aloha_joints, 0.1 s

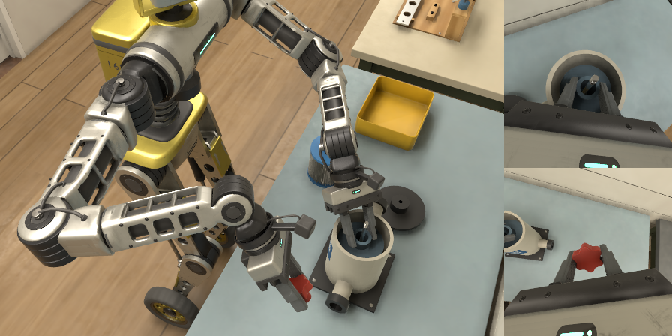R joints 95 86 -81 115 -108 73 -170, 470 -419 306, 60 -11 -79, 24 -92 31, 44. L joints 65 -4 -74 70 -138 58 27, 538 -178 149, 47 -48 -74, -72 -70 0, 39. Torso joints 448. Base. Camera 539 -800 1114, -23 57 -78, 93 38 0
[1.128, -0.069, -1.286, 1.222, -2.406, 1.017, 0.465, 0.35, 1.653, 1.494, -1.413, 1.999, -1.882, 1.281, -2.963, 0.40, 0.448, 0.000, 0.000, 0.000]

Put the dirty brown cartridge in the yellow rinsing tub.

[1.153, -0.067, -1.272, 1.242, -2.386, 1.049, 0.467, 0.26, 1.654, 1.496, -1.413, 2.001, -1.882, 1.282, -2.962, 0.31, 0.448, 0.000, 0.000, 0.000]
